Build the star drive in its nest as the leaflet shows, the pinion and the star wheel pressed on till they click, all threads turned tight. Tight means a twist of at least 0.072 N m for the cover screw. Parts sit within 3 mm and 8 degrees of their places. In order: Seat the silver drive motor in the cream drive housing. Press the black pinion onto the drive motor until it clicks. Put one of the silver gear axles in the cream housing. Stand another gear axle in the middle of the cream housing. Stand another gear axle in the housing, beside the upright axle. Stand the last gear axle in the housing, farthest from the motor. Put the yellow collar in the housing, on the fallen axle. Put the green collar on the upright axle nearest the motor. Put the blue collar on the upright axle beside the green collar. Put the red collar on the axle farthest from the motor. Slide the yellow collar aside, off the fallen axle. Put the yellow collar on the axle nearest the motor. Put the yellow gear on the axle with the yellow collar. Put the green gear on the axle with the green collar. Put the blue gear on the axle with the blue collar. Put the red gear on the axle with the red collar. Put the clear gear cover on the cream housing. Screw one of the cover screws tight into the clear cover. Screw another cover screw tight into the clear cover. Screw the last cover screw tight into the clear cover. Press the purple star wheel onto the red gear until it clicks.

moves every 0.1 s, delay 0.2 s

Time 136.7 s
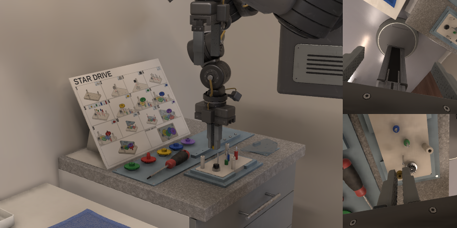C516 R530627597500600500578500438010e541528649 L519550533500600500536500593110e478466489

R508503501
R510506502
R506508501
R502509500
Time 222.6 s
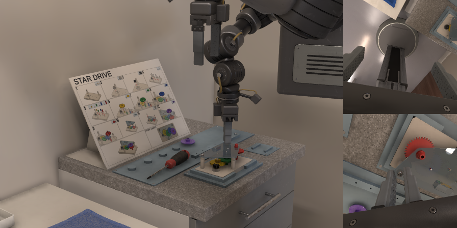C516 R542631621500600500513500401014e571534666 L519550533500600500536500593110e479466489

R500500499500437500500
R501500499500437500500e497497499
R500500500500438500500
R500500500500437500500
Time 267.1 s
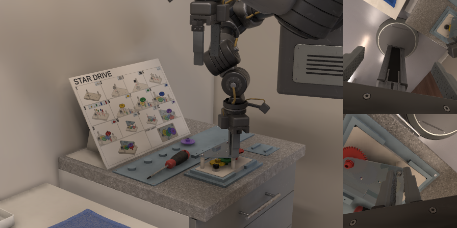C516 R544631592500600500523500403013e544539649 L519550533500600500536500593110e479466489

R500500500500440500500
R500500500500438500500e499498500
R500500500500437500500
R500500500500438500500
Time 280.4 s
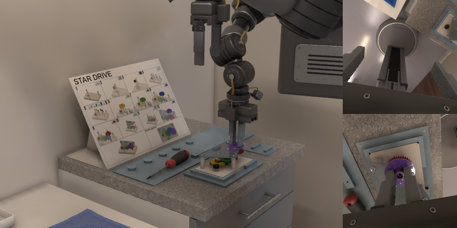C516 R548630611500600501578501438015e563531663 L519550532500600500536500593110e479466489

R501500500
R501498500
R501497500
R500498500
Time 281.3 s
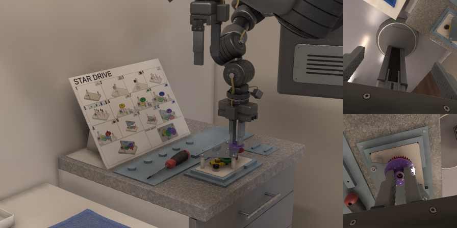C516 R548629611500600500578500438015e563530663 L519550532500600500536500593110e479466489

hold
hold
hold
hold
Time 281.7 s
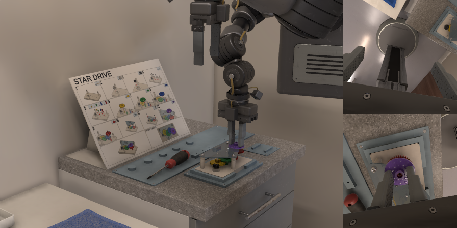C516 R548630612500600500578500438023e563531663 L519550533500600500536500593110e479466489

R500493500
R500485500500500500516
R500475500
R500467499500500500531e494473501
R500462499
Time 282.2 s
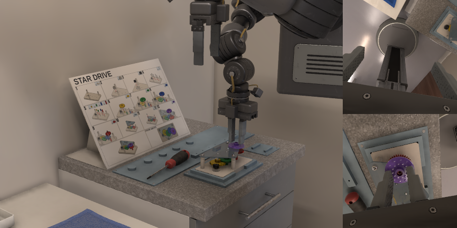C516 R548627612500600500578500438023e563529664 L519550533500600500536500593110e479466489

R500463500500500499509
R500471500
R500480500
R500490500
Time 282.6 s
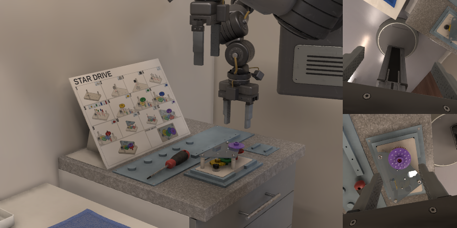C516 R548613611500600500578500438060e562517665 L519550532500600500536500593110e479466488

hold
hold
hold
hold
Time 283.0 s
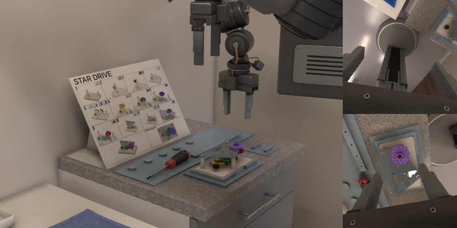C516 R548607612500600500578500438060e561513665 L519550533500600500536500593110e479466488

hold
hold
hold
hold
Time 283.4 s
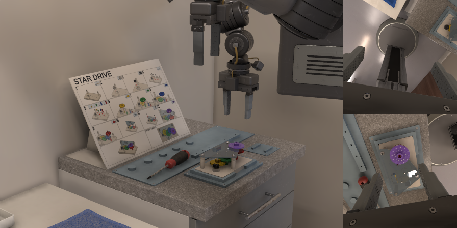C516 R548607612500600500578500438060e561513665 L519550533500600500536500593110e479466488

hold
hold
hold
hold
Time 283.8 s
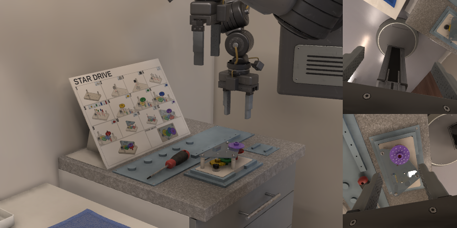C516 R548607612500600500578500438060e561513665 L519550533500600500536500593110e479466488

done
